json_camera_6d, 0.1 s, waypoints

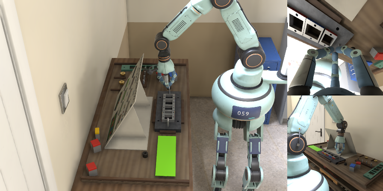R 124 -57 1964, 14 81 57, 5 -58 81, 6, tips 0 -12 145, 9 5 145, -9 5 145. Base. Camera 1165, -3 -83 -56
{"arm": {"position": [0.124, -0.057, 1.964], "rotation": [-0.989, 0.085, 0.124, 0.052, -0.578, 0.815], "gripper": 0.006, "thumb": [0.000, -0.012, 0.145], "index": [0.009, 0.005, 0.145], "middle": [-0.009, 0.005, 0.145]}, "base": [0.000, 0.000, 0.000]}

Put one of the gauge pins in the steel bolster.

{"arm": {"position": [0.092, -0.115, 2.018], "rotation": [-0.919, 0.298, -0.259, -0.381, -0.495, 0.781], "gripper": 0.019, "thumb": [0.000, -0.018, 0.147], "index": [0.016, 0.009, 0.147], "middle": [-0.015, 0.009, 0.146]}, "base": [0.000, 0.000, 0.000]}
